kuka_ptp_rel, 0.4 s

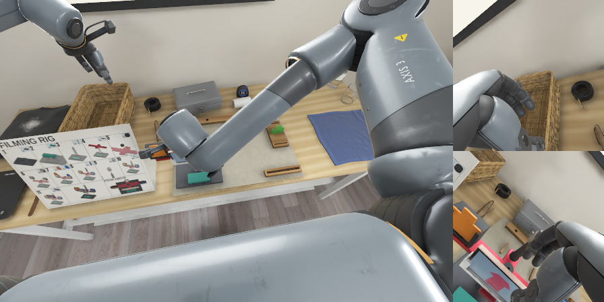R joints 97 40 -102 133 46 -81 117, 433 52 260, 4 -6 -100, 100 9 3, 46, tips 17 16 124, 26 78 125, 6 78 125, -13 40 67. L joints 89 70 -83 76 -108 68 -120, 689 300 358, 0 0 -100, -87 -49 0, 40, tips 17 -18 123, 26 -75 124, 6 -75 125, -13 -40 67. Torso joints 720. Base. Head -10 58. Camera 118 -10 700, 52 -9 -85, -17 -98 0

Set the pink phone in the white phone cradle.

R: PTP_REL {A1 0.75, A2 21.01, A3 -4.30, A4 5.60, A5 -5.72, A6 25.30, A7 -27.40}
L: PTP_REL {A1 -0.31, A2 0.10, A3 -0.05, A4 -0.11, A5 0.05, A6 -0.41, A7 -0.11}
L: GRIP(40.1)
SET_torso({t1 1.9})
